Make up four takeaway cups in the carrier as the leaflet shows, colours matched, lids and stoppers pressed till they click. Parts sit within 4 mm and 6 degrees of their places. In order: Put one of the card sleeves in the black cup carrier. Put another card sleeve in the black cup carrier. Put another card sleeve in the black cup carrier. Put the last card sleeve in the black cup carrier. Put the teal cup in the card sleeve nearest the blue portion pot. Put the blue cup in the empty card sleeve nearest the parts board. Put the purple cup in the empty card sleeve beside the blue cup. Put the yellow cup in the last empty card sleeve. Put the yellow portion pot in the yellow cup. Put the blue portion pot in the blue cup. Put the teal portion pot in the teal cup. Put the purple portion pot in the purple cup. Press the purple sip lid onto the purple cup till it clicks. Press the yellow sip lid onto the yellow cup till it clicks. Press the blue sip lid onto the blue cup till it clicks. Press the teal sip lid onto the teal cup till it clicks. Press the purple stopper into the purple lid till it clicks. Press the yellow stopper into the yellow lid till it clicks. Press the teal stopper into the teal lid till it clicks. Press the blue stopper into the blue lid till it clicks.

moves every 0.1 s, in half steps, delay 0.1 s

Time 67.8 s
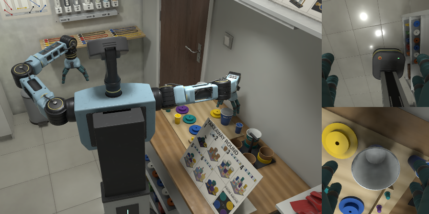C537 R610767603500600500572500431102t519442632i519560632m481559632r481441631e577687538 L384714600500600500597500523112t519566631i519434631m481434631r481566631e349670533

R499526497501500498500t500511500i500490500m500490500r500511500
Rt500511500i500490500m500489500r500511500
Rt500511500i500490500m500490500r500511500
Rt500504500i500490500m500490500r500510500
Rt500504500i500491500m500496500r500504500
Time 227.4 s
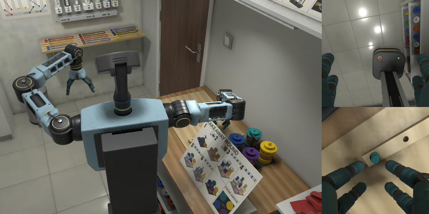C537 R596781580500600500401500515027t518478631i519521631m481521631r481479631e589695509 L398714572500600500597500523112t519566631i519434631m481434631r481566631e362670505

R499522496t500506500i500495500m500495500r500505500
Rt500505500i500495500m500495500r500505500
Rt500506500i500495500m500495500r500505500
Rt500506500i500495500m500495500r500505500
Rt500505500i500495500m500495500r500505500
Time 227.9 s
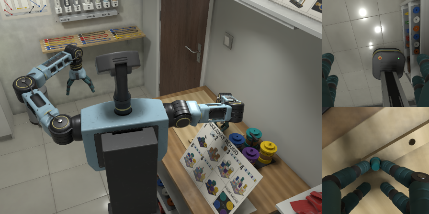C537 R596785579500600500401500515011t518487631i519514631m481514631r481486631e588698510 L398714572500600500597500523112t519566631i519434631m481434631r481566631e362670505

Rt501500500i500499500m500495500r500505500
Rm500495500r500505500
R499494497t500500499m500495500r500505500
R499474497m500495500r500505500
R502448494t500504499i500495498m500497499r500503499
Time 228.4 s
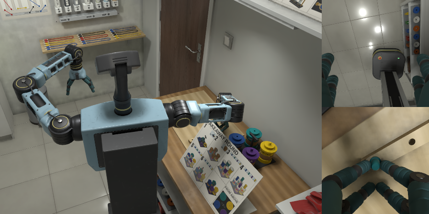C537 R596785579500600500401500515011t519487631i519514632m481508631r481493631e588698510 L398714572500600500597500523112t519566631i519434631m481434631r481566631e362670505

R522422486500496500500t500507498i500489496m500493496r500507496
R545408473500492500500t500508497i500488495m500492495r500509495
R570406463499486502500i500488495m500492495
R585410456499482502500m500492496e503410480
R592414454499478502500e499428478
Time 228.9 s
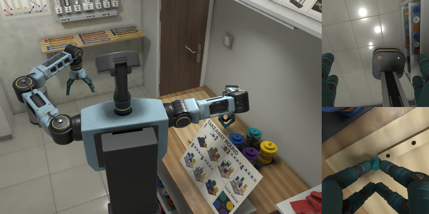C537 R606767575500600500400500508008t519488631i519513631m481506630r481494630e591679507 L398714572500600500597500523112t519566631i519434631m481434631r481566631e362670505

R596416451500476500500e498440476
R596418449500474500500e498456480
R598426450500474500500
R598456450498474499500
R596492451498478499500
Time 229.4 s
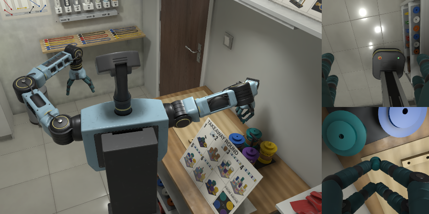C537 R625752566499600501400500491008t519488631i519513631m481506630r481494630e590670503 L398714572500600500597500523112t519566631i519434631m481434631r481566631e362670505

R576524459498484499500
R553538470499490497500
R527530484
hold
hold
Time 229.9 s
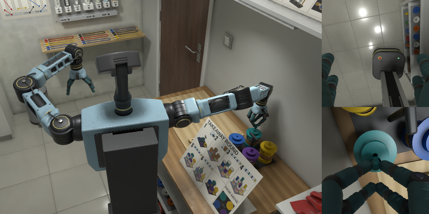C537 R639756559500600500402500481008t519488631i519513631m481506630r481494630e591676504 L398714572500600500597500523112t519566631i519434631m481434631r481566631e362670505

hold
hold
R497514497
R497526497
R497534497
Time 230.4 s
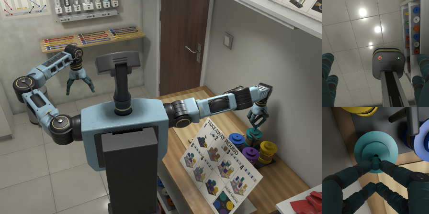C537 R639758559500600500402500481008t519488631i519513631m481506630r481494630e591677504 L398714572500600500597500523112t519566631i519434631m481434631r481566631e362670505

R497530497
R497520497
hold
hold
hold
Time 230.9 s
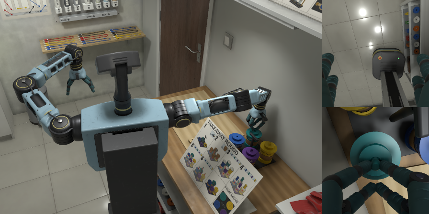C537 R639763559500600500402500481008t519488631i519513631m481506630r481494630e591680505 L398714572500600500597500523112t519566631i519434631m481434631r481566631e362670505

Rt500513495i499480491m500484492r500516491
R499500497t500520490i499469482m500473483r500527482
Rt500524487i499464476m500468477r500532477
R499502497i499464476
R499506497t500523487i499464476r500531477
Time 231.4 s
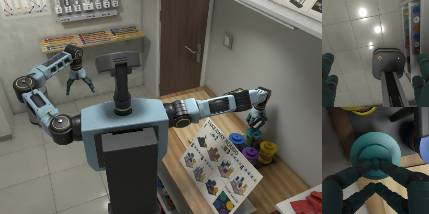C537 R639763559500600500402500481006t519490630i519512631m481505630r481495630e591680505 L398714572500600500597500523112t519566631i519434631m481434631r481566631e362670505

R499510497i499464476
R499514497
R499518497
R499520497
R499520497
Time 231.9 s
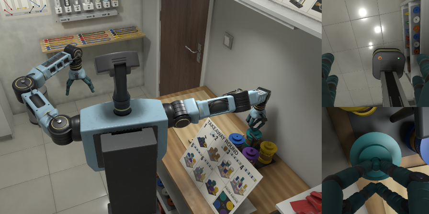C537 R638764559501600499402501481006t519490630i519512631m481505630r481495630e591682506 L397714572500600500597500523112t519566631i519434631m481434631r481566631e362670505

R499512497
R501504498
R501502498
hold
hold
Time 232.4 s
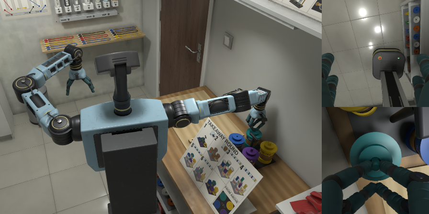C537 R639763559501600499402500481006t519490630i519512631m481505630r481495630e591681505 L398714572500600500597500523112t519566631i519434631m481434631r481566631e362670505

hold
R499502497502500501500t500521489i500467480m500471480r500528480
R499500497t500516493i500474486m500478487r500522487
R499496497t500513495i500479490m500483491r500517491
R499492497t500511496i500482492m500486493r500514493
Rt500509497i500485494m500489495r500511495
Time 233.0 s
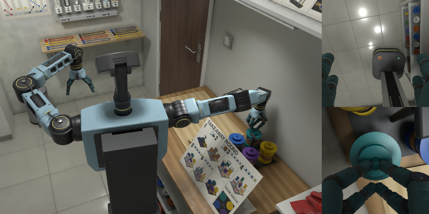C537 R639763559500600500402500481007t519489631i519512631m481506630r481495630e591680505 L398714572500600500597500523112t519566631i519434631m481434631r481566631e362670505

Rt500508497i500487495m500491496r500509496
Ri500488495m500492496r500508496
Rt500507498i500489496m500493497r500507497
Rt500506498i500490496
Ri500491496m500494497r500506497
R498498499
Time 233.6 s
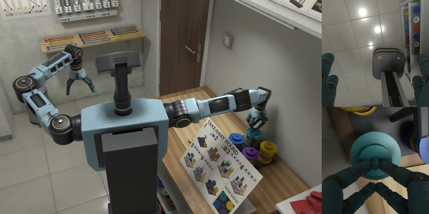C537 R639762559500600500402500481008t519488631i519513631m481506630r481494631e591680505 L398714572500600500597500523112t519566631i519434631m481434631r481566631e362670505

R497498501i500491497m500495498
R497500501r500505498
hold
Rt500505498i500491497
R497500497
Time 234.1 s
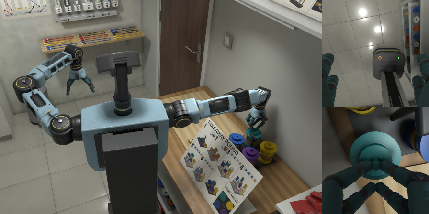C537 R639763560500600500402500481008t519489631i519513632m481507630r481494631e591680505 L398714572500600500597500523112t519566631i519434631m481434631r481566631e362670505

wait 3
Rt500504498i500494497m500496498r500504498
Rt500501499i500498499m500499499r500501499
Rt500499500i500501500m500501500r500499500
Rt500497500i500503500m500503500r500497500
Rt500495500i500505500m500505500r500495500
Rt500485500i500514500m500516500r500483500
Rt500488500i500510500
Rt500494500m500512500
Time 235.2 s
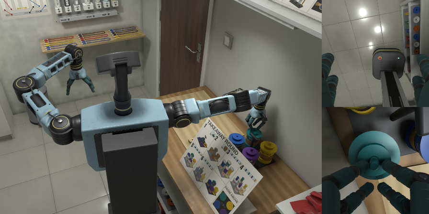C537 R638763560500600500402500481028t519478631i519522632m481516631r481484631e591680505 L398714572500600500597500523112t519566631i519434631m481434631r481566631e362670505

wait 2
Rr500499500
hold
R499496497
R499486497
R497476497
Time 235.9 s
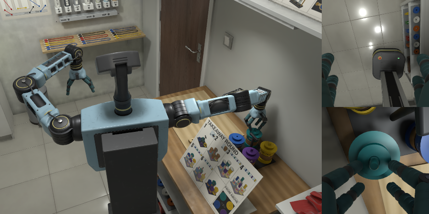C537 R639763560500600500402500481035t519475631i519526631m481525631r481476631e591680505 L398714572500600500597500523112t519566631i519434631m481434631r481566631e362670505

R497476497
hold
hold
hold
hold
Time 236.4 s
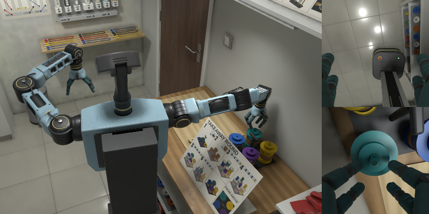C537 R638760560500600500402500481035t519475631i519526631m481525631r481476631e591678505 L398714572500600500597500523112t519566631i519434631m481434631r481566631e362670505

hold
hold
Re497492509
hold
R499498496e494486517
Re493488513
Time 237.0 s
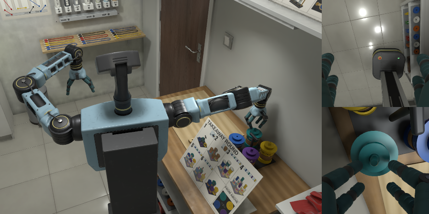C537 R638760560500600500402500481035t519475631i519526631m481525631r481476631e591677506 L398714572500600500597500523112t519566631i519434631m481434631r481566631e362670505

hold
hold
hold
hold
R491476497
R479454499500498500500
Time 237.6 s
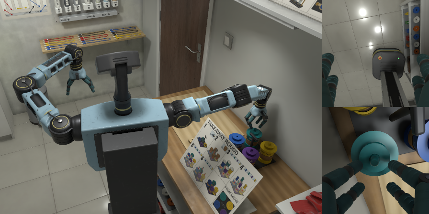C537 R639760560500600500402500481035t519475631i519526631m481525631r481476631e590676507 L398714572500600500597500523112t519566631i519434631m481434631r481566631e362670505

R453440502500492500500
R422446505500486500500
R397476504499482502500
R384508506499478502500
R381534507499476502500
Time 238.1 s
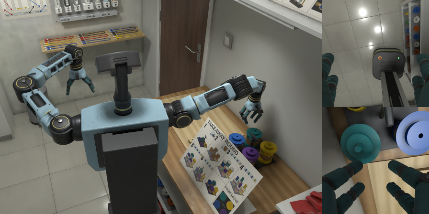C537 R628751561501600500403501475035t519475631i519526631m481525631r481475631e587661505 L398714572500600500597500523112t519566631i519434631m481434631r481566631e362670505

R380546509499474502500
R380550509501472503500
R380548509501470503500
R380548509501470503500
R380548509499472502500
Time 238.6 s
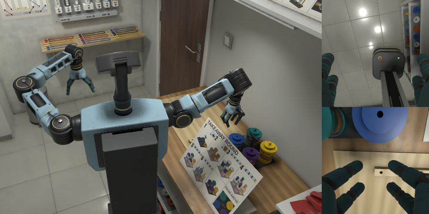C537 R603760563501600500410501457035t519475631i519526631m481525631r481475631e585656506 L398714572500600500597500523112t519566631i519434631m481434631r481566631e362670505

R380548509499474502500
R382548510501474503500e489518545
R387546509501476503500
R394544507502480501500
R411536507502486501500
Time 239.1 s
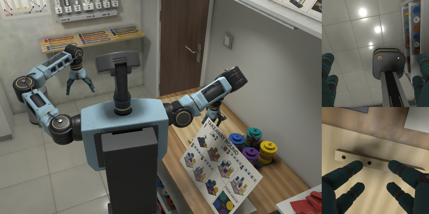C537 R577771566500600499420500440035t519475631i519526631m481525631r481475631e582659515 L398714572500600500597500523112t519566631i519434631m481434631r481566631e362670505

R433526504502490501500
R461514501501494503500
R484504498
R494500498
hold
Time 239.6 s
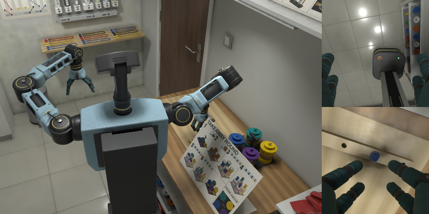C537 R564777567500600500425500434035t519475631i519526631m481525631r481475631e580662521 L398714572500600500597500523112t519566631i519434631m481434631r481566631e362670505

hold
R501520498t500505500i500494499m500496500r500504500
R501540498
R503548499t500505500i500494500m500496500r500504500
R501538498t500505500i500495500m500496500r500504500
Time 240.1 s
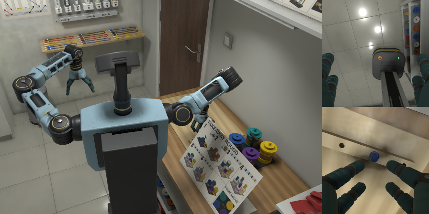C537 R564780567500600500425500434027t519479631i519522631m481523631r481478631e580664522 L398714572500600500597500523112t519566631i519434631m481434631r481566631e362670505

R501522498t500505500i500496500m500496500r500504500
Rt500505500i500495500m500496500r500504500
Rt500505500i500495500m500496500r500504500
Rt500505500i500496500m500496500r500504500
Rt500505500i500495500m500496500r500504500
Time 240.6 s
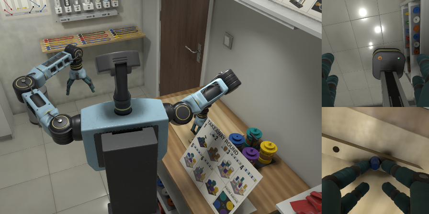C537 R564785567500600500425500434012t519487631i519515631m481517631r481484631e580668524 L398714572500600500597500523112t519566631i519434631m481434631r481566631e362670505

Rt500501500i500499500m500496500r500504500
Ri500501500m500496501r500504501
R499494497t500499499i500500499m500496500r500504500
R499472497m500496500r500505500
R504446495m500495500r500505500
